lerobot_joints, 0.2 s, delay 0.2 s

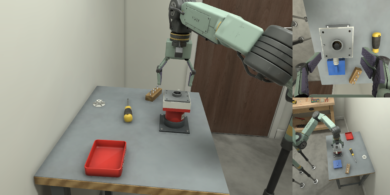R joints -40 114 73 110 62 96 -154, 617 -157 166, 1 -1 -100, 98 -21 1, 96. Torso joints 584. Base. Camera 804 616 473, -10 -90 -43, -99 9 4
{"j1.pos": -39.7, "j2.pos": 113.8, "j3.pos": 73.3, "j4.pos": 110.5, "j5.pos": 62.2, "j6.pos": 95.6, "j7.pos": -153.6, "grip.pos": 80, "t1.pos": 584.0, "forward.pos": 0.0, "left.pos": 0.0, "turn_left.pos": 0.0}

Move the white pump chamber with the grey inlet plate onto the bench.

{"j1.pos": -42.9, "j2.pos": 113.7, "j3.pos": 72.8, "j4.pos": 112.7, "j5.pos": 61.5, "j6.pos": 95.6, "j7.pos": -155.1, "grip.pos": 91, "t1.pos": 584.0, "forward.pos": -0.1, "left.pos": 0.1, "turn_left.pos": 0.0}
